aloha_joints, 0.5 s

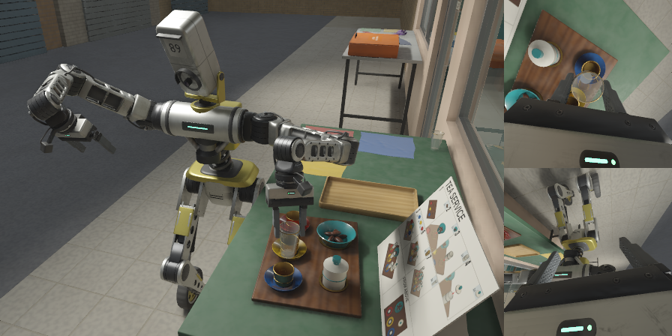R joints -46 142 52 81 153 -112 40, 369 -217 265, -57 17 -81, -10 -98 -14, 110. L joints 92 69 -73 96 -98 100 48, 472 405 167, 23 10 -97, 40 -92 0, 52. Torso joints 290. Base. Camera 1271 555 755, -85 -26 -45, -30 95 0
[1.610, 1.207, -1.272, 1.682, -1.719, 1.738, 0.846, 0.47, -0.795, 2.485, 0.911, 1.422, 2.672, -1.956, 0.706, 1.00, 0.290, 0.000, 0.000, 0.000]

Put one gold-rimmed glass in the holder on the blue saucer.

[1.571, 1.170, -1.293, 1.641, -1.744, 1.668, 0.825, 0.45, -0.794, 2.485, 0.911, 1.423, 2.672, -1.956, 0.706, 1.00, 0.290, 0.000, 0.000, 0.000]
